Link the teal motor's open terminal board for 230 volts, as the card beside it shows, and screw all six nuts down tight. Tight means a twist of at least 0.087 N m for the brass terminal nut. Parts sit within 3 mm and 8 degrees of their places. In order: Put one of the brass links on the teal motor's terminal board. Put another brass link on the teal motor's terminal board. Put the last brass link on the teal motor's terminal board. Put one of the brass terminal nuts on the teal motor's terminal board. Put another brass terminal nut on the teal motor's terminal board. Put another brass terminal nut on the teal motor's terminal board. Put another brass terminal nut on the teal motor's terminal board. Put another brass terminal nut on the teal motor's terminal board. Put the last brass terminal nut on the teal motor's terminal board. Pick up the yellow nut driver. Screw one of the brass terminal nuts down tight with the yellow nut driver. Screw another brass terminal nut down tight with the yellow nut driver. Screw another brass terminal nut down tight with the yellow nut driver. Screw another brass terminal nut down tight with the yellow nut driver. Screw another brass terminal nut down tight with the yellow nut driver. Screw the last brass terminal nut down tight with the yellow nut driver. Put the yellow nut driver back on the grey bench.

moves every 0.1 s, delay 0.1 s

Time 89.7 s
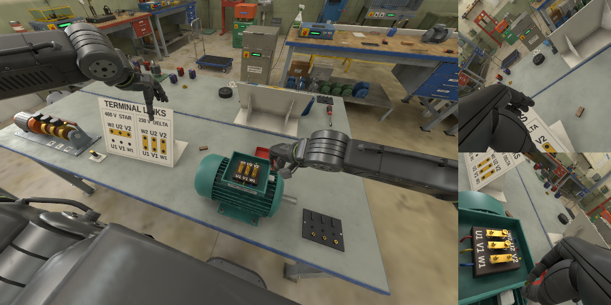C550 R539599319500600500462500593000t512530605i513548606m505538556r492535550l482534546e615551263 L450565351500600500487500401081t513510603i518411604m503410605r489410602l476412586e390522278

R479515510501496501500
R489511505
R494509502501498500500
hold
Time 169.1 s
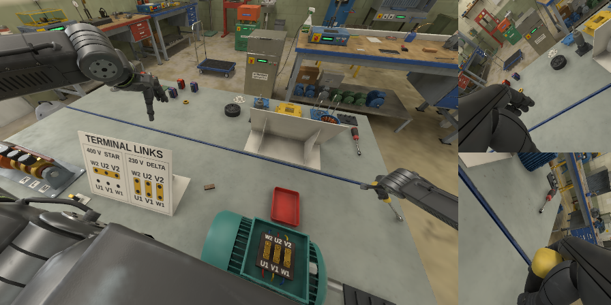C550 R654641315532592477547505588026t512520605i518561605m503558606r490554602l477554592e627565236 L450565351500600500487500401081t513510603i518411604m503410605r489410602l476412586e389522278

R490520503506500511500e497507503
R494513501504500508500
R497506500502500504500
hold
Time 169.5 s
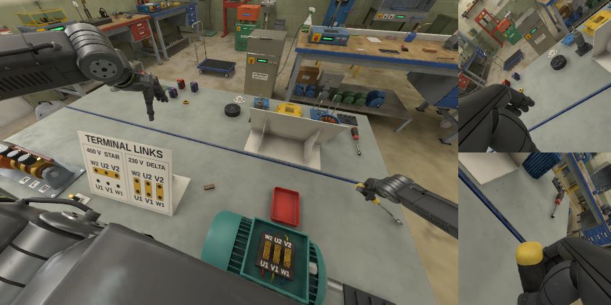C550 R650648317520597484546505589027t512520605i518561605m503558606r490554602l477554592e626567237 L450565351500600500487500401081t513510603i518411604m503410605r489410602l476412586e389522278

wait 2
Rt499503500i501498501
Ri501498500m500498500
Ri501498500
Rt498502500i500498500
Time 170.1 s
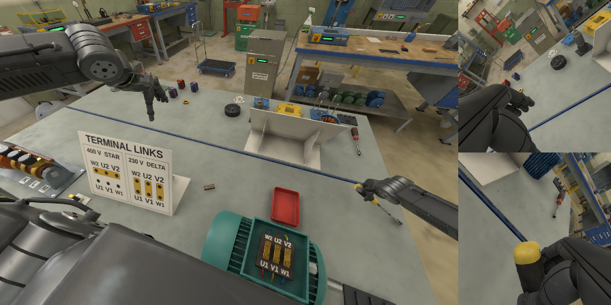C550 R649649317518597485546505589026t512520606i519560606m503558607r490554602l477554592e626568237 L450565351500600500487500401081t513510603i518411604m503410605r489410602l476412586e389522278

hold
hold
Rt499503500i500498500m500499500
hold
hold
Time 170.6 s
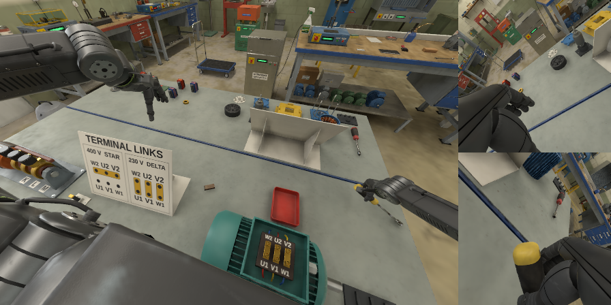C550 R649649317518597485546505588026t511519606i519559606m503558607r490554602l477554592e626568237 L450565351500600500487500401081t513510603i518411604m503410605r489410602l476412586e389522278

hold
R497510500503500505500
R495520501505500509500
R495528502506500513500
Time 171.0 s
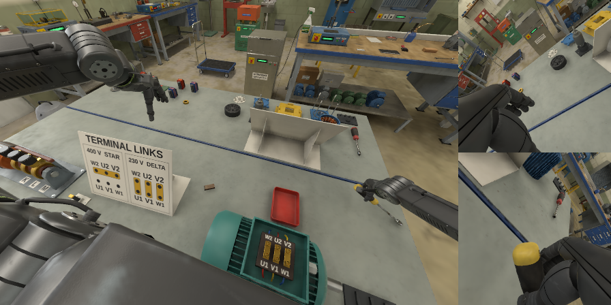C550 R649650317516598486546505589026t511519606i519558606m503558607r490554602l477554592e626568237 L450565351500600500487500401081t513510603i518411604m503410605r489410602l476412586e389522278

R496528501507500513500
R498523500506500511500t499503500
R498517499505500507500m500499500
R500510499503500504500t499503500
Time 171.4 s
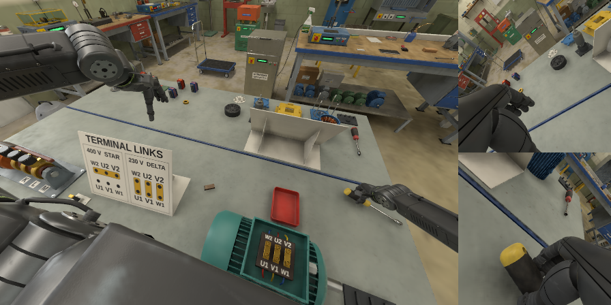C550 R647660318502600493545506589027t511518606i519559606m503557607r490553601l477554592e624573239 L450565351500600500487500401081t513510603i518411604m503410605r489410602l476412586e389522278

R499506499502500503500t499503500
hold
hold
Rt499503500
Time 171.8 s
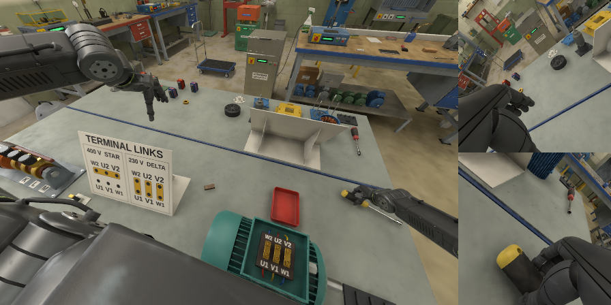C550 R647662318497600495545505589027t511518607i519559606m503556607r490553601l477554592e623575240 L450565351500600500487500401081t513510603i518411604m503410605r489410602l476412586e389522278

hold
hold
Rt499502500i500499500
Rt500501500i500501500r500501500
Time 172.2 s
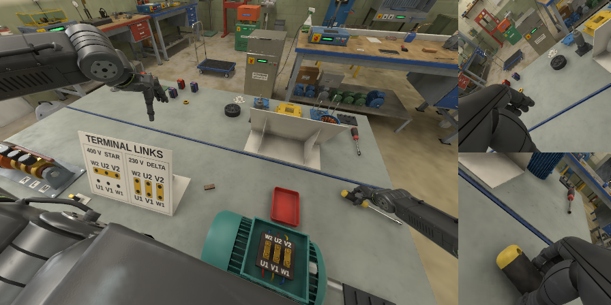C550 R647663319497600496545505589028t511517607i519559606m503556607r490553601l477554592e623575240 L450565352500600500487500401081t513510603i518411604m503410605r489410602l476412586e389522278

Rt502486499i499494498m500496498r500511501l500512500
Rt502494500i498488497m501493497r500506501l500506500
Rt502509499i498483495m501490496r500498500l500499499
Rt502520498i499493497m500502498r500504500l500504500
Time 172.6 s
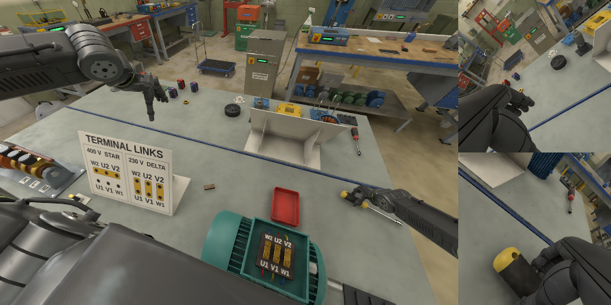C550 R647663319497600496545505589031t512511607i518556605m503554606r490558602l477560593e623575240 L450565352500600500487500401081t513510603i518411604m503410605r489410602l476412586e389522278

Rt501520498i500489496m500495498r500490500l500490500
Ri500487495m500494498r500490500l500490500
R500499499t500514498i500484495m500491498
hold
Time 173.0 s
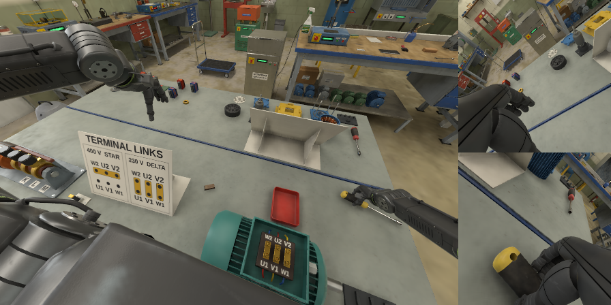C550 R647663318497600496545505589025t513513607i518552604m503551604r489552603l476553593e623575239 L450565351500600500487500401081t513510603i518411604m503410605r489410602l476412586e389522278

Rt501517498i499487495
Rt501518497r500499500l500499500
Rt501516498i499489496m501496499
Rt502522495i499486496m501490498r500497500l500498500
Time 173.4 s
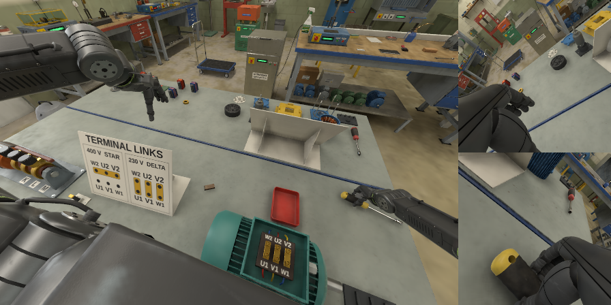C550 R647663318497600496545505589025t512511606i517550604m503549604r490547602l477549592e623575239 L450565351500600500487500401081t513510603i518411604m503410605r489410602l476412586e389522278

Rt501511499i500493499m500495500r500499500l500499500
Rt500500501i500500499m499500499r500501500l500501500
Rt500499500i500502499m499502498r500502500l500502500
Rt500499500i500502499m500503499r500503500l500503500
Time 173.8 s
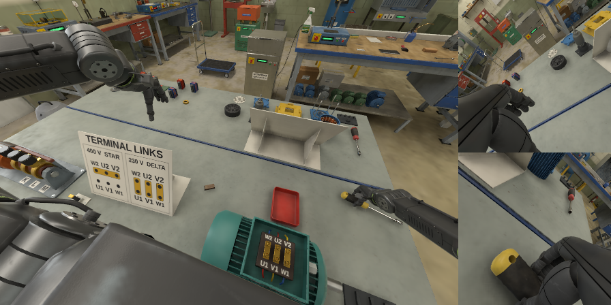C550 R647663318497600496545505589026t512510606i517550605m503548605r490546602l477548592e623575240 L450565351500600500487500401081t513510603i518411604m503410605r489410602l476412586e389522278

Rt500499500i500502500m500503500r500504500l500504500
Rt500497500i500503500m500503500r500504500l500504500
Rt501498499i500510501m500510501r500511500l500509500
Rt501498498i500515501m500514501r500514500l500515500
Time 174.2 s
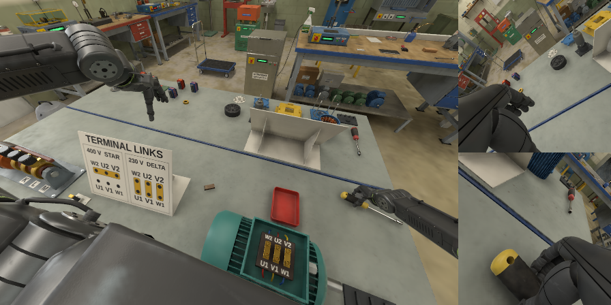C550 R647663318497600496545505589032t512508606i517553604m503552604r490550602l477552592e623575240 L450565351500600500487500401081t513510603i518411604m503410605r489410602l476412586e389522278

Ri500514501m500515501r500517500
Rt500500499i500510500r500511500l501510499
Rt500502500i501507500m500505500r500506500l500507499
hold
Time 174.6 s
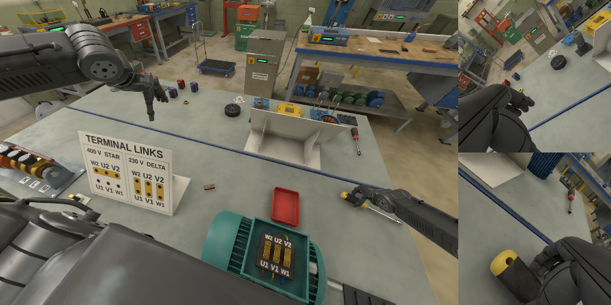C550 R647663319497600496545505589048t513506604i517568606m503567605r490568602l477567592e623575240 L450565351500600500487500401081t513510603i518411604m503410605r489410602l476412586e389522278

R500500497500502500500t500506500i500499500m501499500r500498500l499500500
R501500493501506499500t500510499i500495500m501497500l500498500
R501500491501510499500t500510499i500494500
R501500490502514498500t500508499i500494499r500494500l500494500
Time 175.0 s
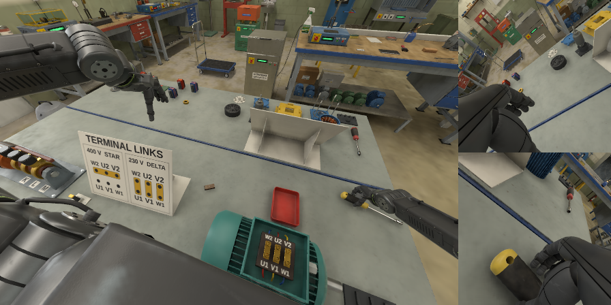C550 R647663318497600496547505588044t513512605i518569605m504567605r490568602l477570591e624575239 L450565351500600500487500401081t513510603i518411604m503410605r489410602l476412586e389522278

R501500492503516498500t500496500i500499500m500501500r500500499l500499500
R501500494503515498500i500501500r500501500l500501500
R500500497502511498500
R500500498501506499500
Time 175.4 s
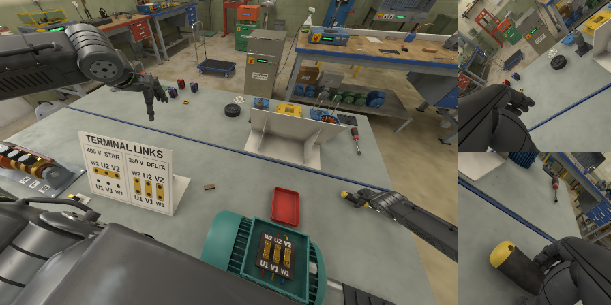C550 R648663315499600499562501579039t513514604i518565605m504567605r489566602l477567592e624576235 L450565351500600500487500401081t513510603i518411604m503410605r489410602l476412586e389522278

Re500499503
hold
hold
hold
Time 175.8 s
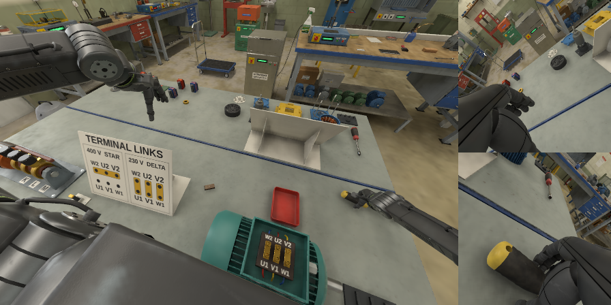C550 R648663315500600500566500575042t513512604i518566605m504567605r489567602l477569592e624576235 L450565351500600500487500401081t513510603i518411604m503410605r489410602l476412586e389522278

hold
Rt500505500i500498500m500497500r500499500
Rt499504500
hold
Rt500504500i500498500m500498500
hold
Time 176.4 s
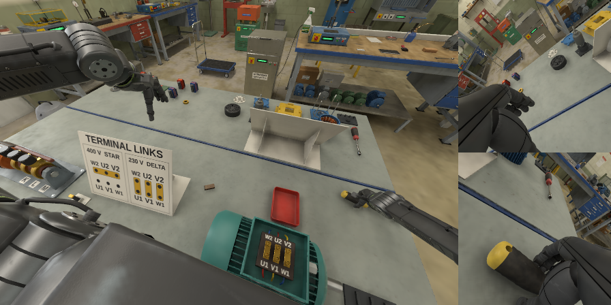C550 R648663315500600500566500575036t512516604i518564605m504564605r490566602l477569592e624576235 L450565351500600500487500401081t513510603i518411604m503410605r489410602l476412586e389522278

Rt501503500
Rt501503500i500498500
Rt500503500
Rt500503500i501498500
Rt500503500
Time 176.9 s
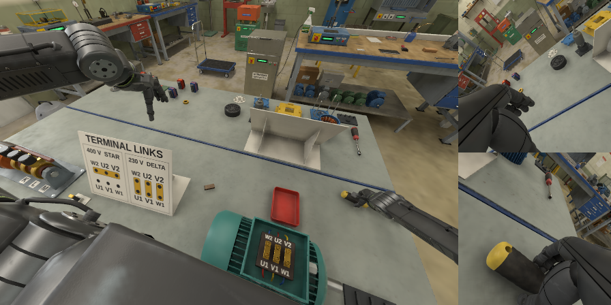C550 R648663315500600500566500575031t513519604i518563605m504563605r490566602l477569592e624576235 L450565351500600500487500401081t513510603i518411604m503410605r489410602l476412586e389522278

Rt501503500
Rt501503500
Rt500503500
Rt501504500m500503500r500503500
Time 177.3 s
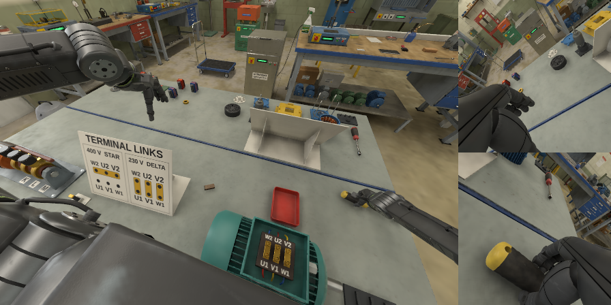C550 R648663315500600500566500575027t513523604i519562605m504563605r490566602l477569592e624576235 L450565351500600500487500401081t513510603i518411604m503410605r489410602l476412586e389522278

Rt500503500i499498500
Rt499504500
Rt499504500
hold
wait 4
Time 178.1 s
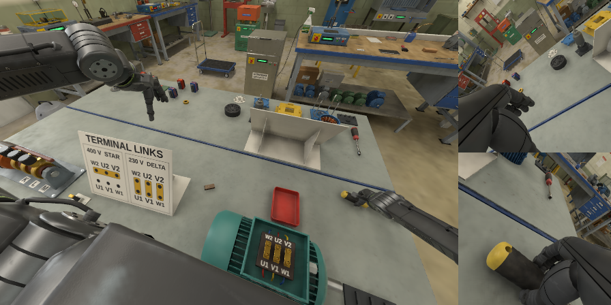C550 R648663315500600500566500575027t513525605i518563606m504566605r489569602l477569592e624576235 L450565352500600500487500401081t513510603i518411604m503410605r489410602l476412586e389522278

Rt500504499
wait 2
R500495499499500498500
R499488499497500495500
R500478499495500492500t500503500
R501470499493500489500
R503464497490500485500
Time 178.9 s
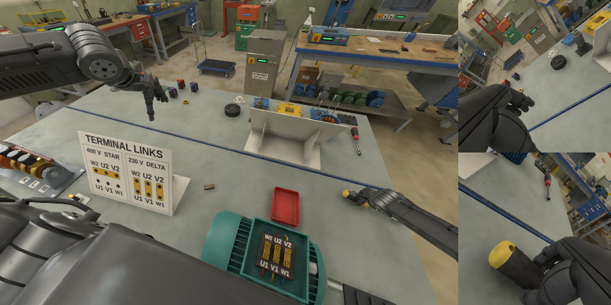C550 R648660315504600497566499575027t512525605i518563606m504566605r489569602l477569592e625575235 L450565351500600500487500401081t513510603i518411604m503410605r489410602l476412586e389522278

R505459495489500483500
R509458492488500482500
R513459490487500482500
R516462489487500482500e503485504
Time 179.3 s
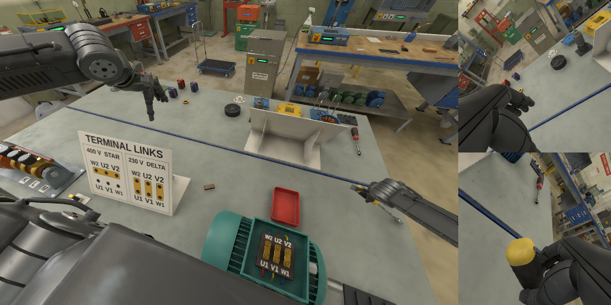C550 R650647313523596485565496576027t512525605i518563606m504566605r489569602l477569592e627570234 L450565351500600500487500401081t513510603i518411604m503410605r489410602l476412586e389522278

R518466488488500482500e503486503
R518472487489500484500
R517477488491500486500
R513483490493500490500
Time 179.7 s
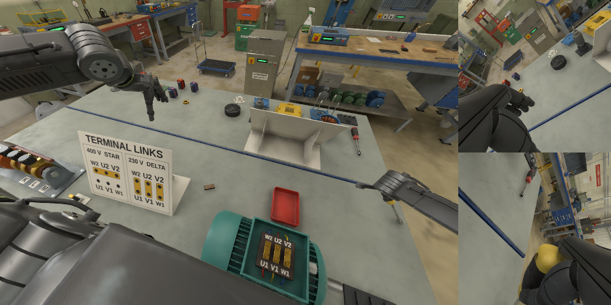C550 R657635309542587472564494576027t512525605i518563606m504566605r489569602l477569592e628565234 L450565351500600500487500401081t513510603i518411604m503410605r489410602l476412586e389522278

R510488492495500493500
R505494495497500496500
hold
hold
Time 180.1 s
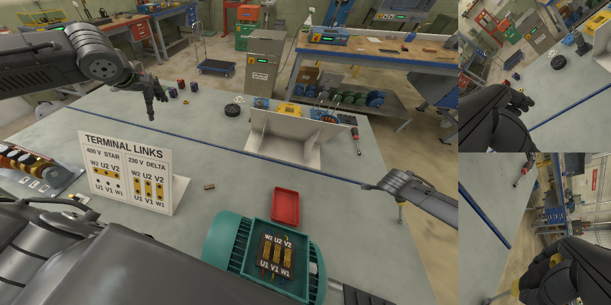C550 R661630306550580467563493577027t512525605i518563606m504566605r489569602l477569592e628563234 L450565351500600500487500401081t513510603i518411604m503410605r489410602l476412586e389522278

R500499499
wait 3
Ri500499500m500495500r500495500l500494500
hold
Ri500498500m499500500r500494500l500494500
